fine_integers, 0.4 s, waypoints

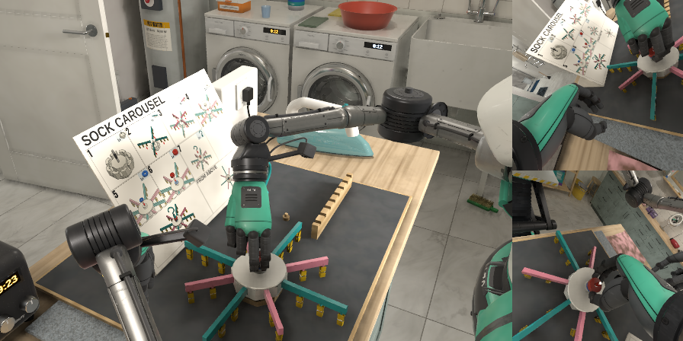R 483 -5 89, 1 -1 -100, -47 88 -1, 24, tips 14 28 123, 23 68 125, 6 66 125, -10 40 64, -21 39 58. L 579 188 132, 0 0 -100, -61 79 0, 24, tips 15 -27 124, 23 -67 125, 6 -66 126, -10 -40 66, -22 -39 60. Base. Camera 201 556 648, 39 -76 -52, -89 -46 0
48270,-483,8867,-7639,30386,-122,2408,1449,2802,12344,2346,6797,12519,620,6622,12481,-955,4045,6368,-2071,3906,5756,57883,18814,13212,-10106,29720,-64,2443,1458,-2728,12435,2329,-6696,12525,600,-6646,12574,-1002,-4018,6600,-2150,-3879,5981,0,0,0

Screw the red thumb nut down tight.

48191,-573,8954,5656,30825,-88,845,1647,4080,12034,2239,6085,12309,624,5858,12280,-999,4036,5936,-2022,3917,5469,57859,18813,13229,-10105,29712,-52,2421,1472,-2764,12435,2327,-6703,12524,598,-6653,12571,-1008,-4012,6564,-2160,-3882,5946,1,3,1
